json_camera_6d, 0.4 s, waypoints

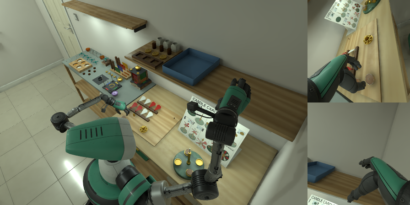R 266 -28 648, 23 -8 97, 51 -84 -19, 96, tips 15 -12 123, 21 106 124, 4 106 125, -13 107 122, -28 104 102. L -247 90 1450, 12 58 81, -98 -5 17, 44, tips 15 -17 124, 24 -76 125, 7 -77 125, -10 -40 66, -21 -40 59. Base. Camera 1133, -9 -71 -70
{"right": {"position": [0.266, -0.028, 0.648], "rotation": [-0.826, -0.542, 0.154, 0.512, -0.837, -0.194], "gripper": 0.096, "thumb": [0.015, -0.012, 0.123], "index": [0.021, 0.106, 0.124], "middle": [0.004, 0.106, 0.125], "ring": [-0.013, 0.107, 0.122], "little": [-0.028, 0.104, 0.102]}, "left": {"position": [-0.247, 0.090, 1.450], "rotation": [-0.137, 0.815, -0.562, -0.984, -0.045, 0.173], "gripper": 0.044, "thumb": [0.015, -0.017, 0.124], "index": [0.024, -0.076, 0.125], "middle": [0.007, -0.077, 0.125], "ring": [-0.010, -0.040, 0.066], "little": [-0.021, -0.040, 0.059]}, "base": [0.000, 0.000, 0.000]}

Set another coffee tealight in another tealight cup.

{"right": {"position": [0.266, -0.028, 0.648], "rotation": [-0.826, -0.542, 0.154, 0.512, -0.837, -0.194], "gripper": 0.096, "thumb": [0.015, -0.012, 0.123], "index": [0.021, 0.106, 0.124], "middle": [0.004, 0.106, 0.125], "ring": [-0.013, 0.107, 0.122], "little": [-0.028, 0.104, 0.102]}, "left": {"position": [-0.257, 0.104, 1.466], "rotation": [-0.129, 0.818, -0.560, -0.986, -0.045, 0.162], "gripper": 0.045, "thumb": [0.015, -0.017, 0.124], "index": [0.023, -0.077, 0.125], "middle": [0.006, -0.077, 0.125], "ring": [-0.010, -0.040, 0.065], "little": [-0.022, -0.040, 0.059]}, "base": [0.000, 0.000, 0.000]}
